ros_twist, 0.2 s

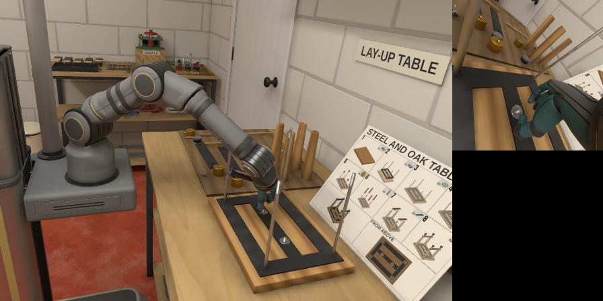R 513 -246 48, 1 1 -100, 81 58 2, 15, tips 14 19 90, 14 58 90, 5 36 60. Base. Camera 93 -968 571, 34 85 -40, 94 -33 9

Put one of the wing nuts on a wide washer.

twist: {linear: {x: 0.000, y: 0.000, z: 0.053}, angular: {x: 0.00, y: 0.00, z: 0.00}}
gripper: {position: 0.021}
thumb: {thumb_x: -0.002, thumb_y: -0.015, thumb_z: 0.002}
index: {index_x: -0.003, index_y: 0.017, index_z: 0.006}
middle: {middle_x: 0.000, middle_y: 0.000, middle_z: 0.008}
cmd_vel: {linear: {x: 0.000, y: 0.000}, angular: {z: 0.00}}
